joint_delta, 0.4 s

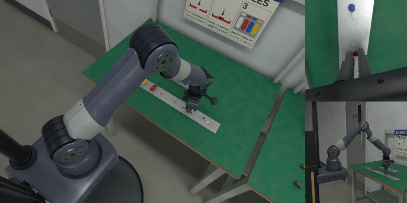R joints 24 55 76 -1 49 -134, 529 -216 28, 0 -1 -100, -94 -34 1, 11. Torso joints 506. Base. Camera -13 -318 849, 48 27 -84, 57 -82 7

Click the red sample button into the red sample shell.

R411442560506498661498 B500500500
